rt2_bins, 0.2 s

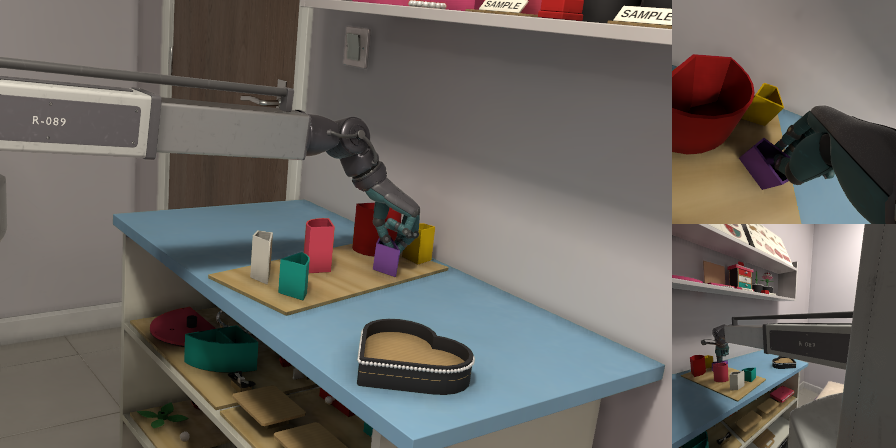R 734 474 57, 0 1 -100, 98 21 0, 0, tips 15 42 121, 24 55 121, 6 55 122, -8 29 70, -16 30 61. Base. Camera 691 -989 490, -5 96 -27, 99 7 8

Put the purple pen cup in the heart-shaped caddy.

0 128 129 130 128 128 128 254 128 128 128 128 128 128 128 128 128 128 127 126 128 128 128 128 128 128
